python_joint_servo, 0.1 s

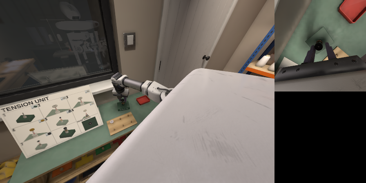R joints 88 101 -97 92 -88 79 -115, 663 -402 87, 8 -14 -99, -87 -49 0, 34. Torso joints 606. Base. Camera 225 -66 609, 50 -60 -62, -76 -64 0
arm.servo_j([1.537, 1.755, -1.695, 1.608, -1.536, 1.373, -2.013])
arm.gripper.move(0.034)
torso.move(0.606)
base.move(0.000, 0.000, 0.000)

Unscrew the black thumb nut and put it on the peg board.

arm.servo_j([1.485, 1.732, -1.687, 1.481, -1.439, 1.452, -2.102])
